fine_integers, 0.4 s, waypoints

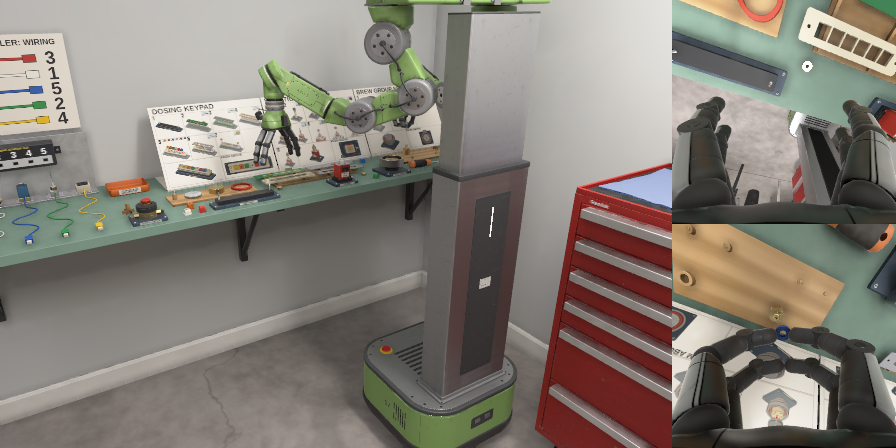R 549 -232 973, 0 -1 -100, -41 91 -1, 11, tips 18 -14 131, 18 13 131, -18 8 129, -18 -8 129. L 357 428 987, -1 0 -100, 29 -96 0, 126, tips 18 74 147, 18 -74 147, -18 -74 147, -18 74 147. Base. Camera -1140 1091 1407, 80 -47 -38, -51 -86 -1
54886,-23151,97253,6584,-30702,96,1051,1842,-1382,13070,1842,1269,13126,-1842,777,12876,-1842,-822,12867,35716,42767,98728,-31041,-4629,103,12610,1842,7400,14657,1842,-7407,14654,-1842,-7407,14654,-1842,7407,14654,0,0,0

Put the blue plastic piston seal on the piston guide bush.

52809,-9800,97884,6748,-30713,-25,0,1842,-1119,12915,1842,807,12911,-1842,880,12876,-1842,-866,12873,35603,42813,98748,-31049,-4631,83,12610,1842,7400,14657,1842,-7408,14653,-1842,-7408,14653,-1842,7407,14654,-7,-15,-1
